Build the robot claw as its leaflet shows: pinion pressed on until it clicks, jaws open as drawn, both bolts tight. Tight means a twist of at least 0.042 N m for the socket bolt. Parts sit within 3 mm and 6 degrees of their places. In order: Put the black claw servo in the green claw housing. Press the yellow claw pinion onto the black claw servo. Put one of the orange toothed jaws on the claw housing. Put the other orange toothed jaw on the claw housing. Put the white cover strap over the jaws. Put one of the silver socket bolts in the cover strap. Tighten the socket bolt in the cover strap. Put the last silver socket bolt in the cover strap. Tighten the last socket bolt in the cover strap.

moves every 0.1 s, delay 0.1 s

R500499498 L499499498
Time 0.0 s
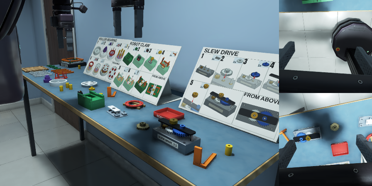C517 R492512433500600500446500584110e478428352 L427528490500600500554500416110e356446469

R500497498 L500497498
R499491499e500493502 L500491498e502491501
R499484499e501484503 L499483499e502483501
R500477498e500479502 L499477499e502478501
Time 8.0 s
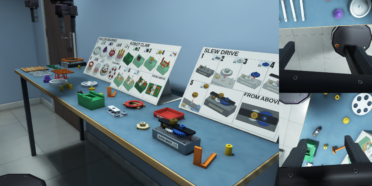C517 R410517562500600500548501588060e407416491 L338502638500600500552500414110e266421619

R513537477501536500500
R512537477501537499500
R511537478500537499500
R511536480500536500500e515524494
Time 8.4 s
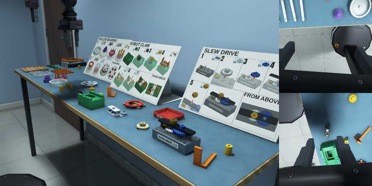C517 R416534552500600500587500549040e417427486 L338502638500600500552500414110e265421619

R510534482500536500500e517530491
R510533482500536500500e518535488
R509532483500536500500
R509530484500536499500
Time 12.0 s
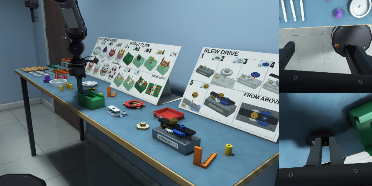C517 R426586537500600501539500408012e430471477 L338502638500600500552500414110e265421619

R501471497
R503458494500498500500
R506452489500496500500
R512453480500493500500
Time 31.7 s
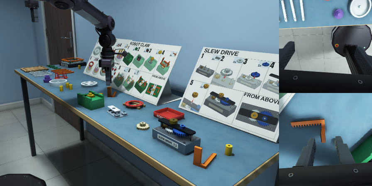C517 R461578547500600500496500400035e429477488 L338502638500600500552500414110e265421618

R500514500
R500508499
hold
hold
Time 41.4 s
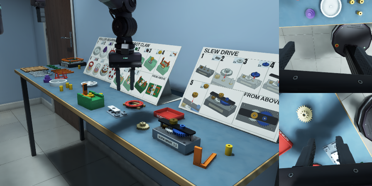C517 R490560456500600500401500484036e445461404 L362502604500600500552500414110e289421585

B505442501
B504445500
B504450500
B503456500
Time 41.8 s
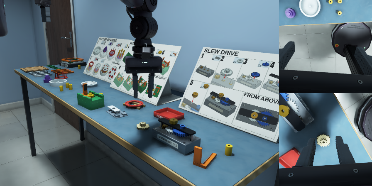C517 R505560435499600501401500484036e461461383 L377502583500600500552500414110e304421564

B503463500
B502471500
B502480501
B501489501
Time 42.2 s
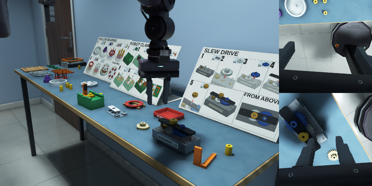C517 R515560421499600501401500484036e470461370 L387502569500600500552500414110e314421550

hold
hold
hold
hold
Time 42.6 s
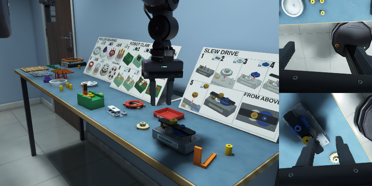C517 R517560420500600500401500484036e472461368 L388502567500600500552500415110e315421548

hold
hold
hold
hold
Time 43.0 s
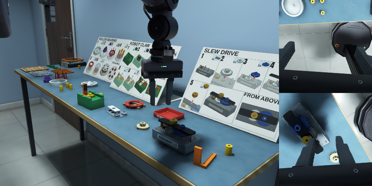C517 R517560419500600501401500484036e472461368 L388502567500600500552500415110e315421548

hold
R504500493500495500500
R510501485500489500500
R515501479500485500500
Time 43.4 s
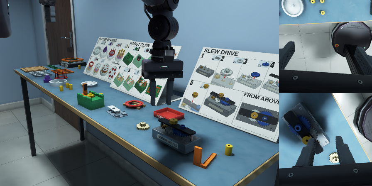C517 R517560418499600500402500481036e472461368 L388502567500600500552500415110e315421548

R517501477500483500500
R518500477500483500500
R518500476500483499500e501504501
R517501477500482499500
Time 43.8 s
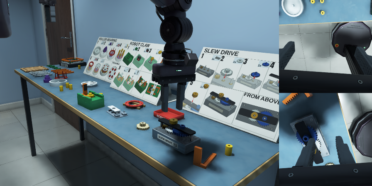C517 R525561409499600500409499458036e472461367 L388502567500600500552500415110e315421548

R517503476500482500500
R517506477500482500500e505508508
R517511477500483499500e505510507
R515521480500484499500e506515512
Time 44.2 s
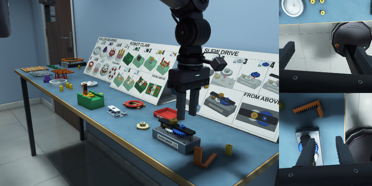C517 R534563399499600500424500435036e473463368 L388502567500600500552500415110e315421548

R512528483499486499500e508518515
R506528489499492500500e507518515
R503521496500497500500e505514512
R500511499e502507506 Le503500500
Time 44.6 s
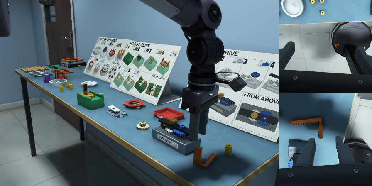C517 R539574392499600500438499421036e475470373 L388502567500600500552500415110e315421548

R499501500500500499500
hold
hold
R500505505500499500484
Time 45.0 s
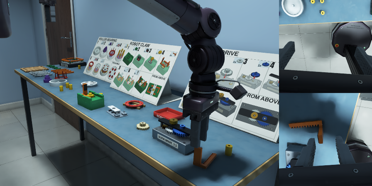C517 R540577391500600500439500421036e476472374 L388502567500600500552500415110e315421548

R502511509
R501513507
R500511503500500499500
R499510501
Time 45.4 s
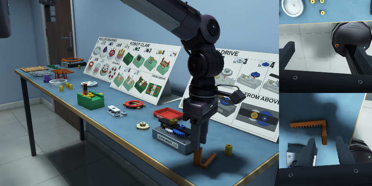C517 R541581394499600500440499420036e477474378 L388502567500600500552500415110e315421548

R499509500
hold
R499501500
hold
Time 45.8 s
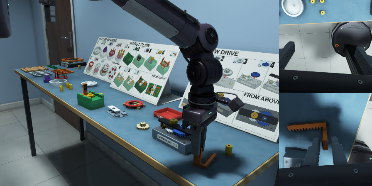C517 R541585394500600500440500420020e477477379 L388502567500600500552500415110e315421548

R498499500500500500480
hold
hold
hold
hold
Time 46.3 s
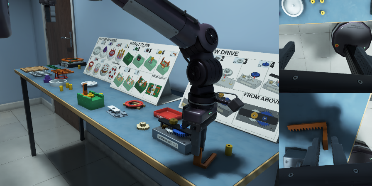C517 R541585394500600500440500420020e477477379 L388502567500600500552500415110e315421548

hold
R499499500
hold
hold
hold
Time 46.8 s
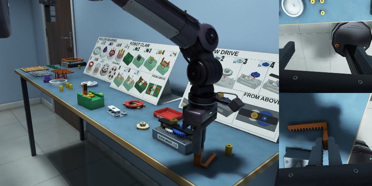C517 R541585394500600500440500420008e477477379 L388502567500600500552500415110e315421548

R498485500
R498469502500499500500
R495457505500498500500
R491452509500497500500
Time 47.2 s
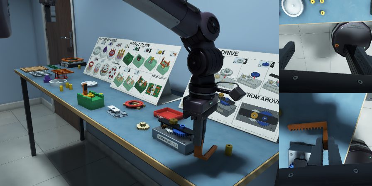C517 R540577395500600500440500420008e476473377 L388502567500600500552500415110e315421548

R486452516500494500500
R482457523500491501500
R477466531500489501500e497482497
R473475537500487501500e498485499
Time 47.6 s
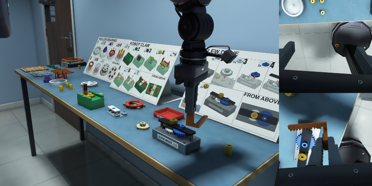C517 R534557403501600500449501414008e473464369 L388502567500600500552500415110e315421548

R470483540500486500500
R468489541500486500500
R467494541500485501500
R467497541500484501500
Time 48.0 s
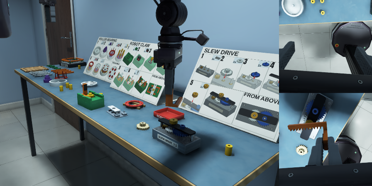C517 R521551420501600500469500405008e472459368 L388502567500600500552500415110e315421548

R467499541500485500500
R467500541501485500500
R466501541501484500500e508494521
R466501540500485500500
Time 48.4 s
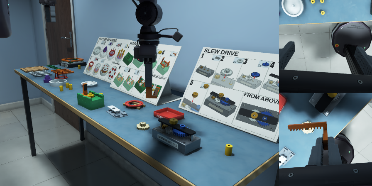C517 R506551438501600500492500400008e475459374 L388502567500600500552500415110e315421548

R466501540500485500500
R466502540500485501500
R466501540501485501500
R466501540501485500500
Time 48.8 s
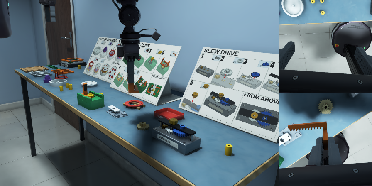C517 R491551456500600500515499401008e478457386 L388502567500600500552500415110e315421548

R466500539500485500500e505498539
R466499540500485500500e502495544
R467500541500486500500
R468500540501486500500
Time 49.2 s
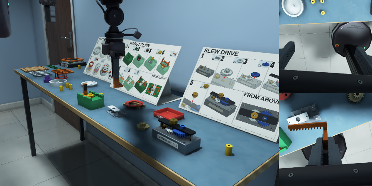C517 R476552474501600499537499407008e480456403 L388502567500600500552500415110e315421548

R468499540501486500500
R468500540500486500500
R468503541500486500500
R469506540501487500500
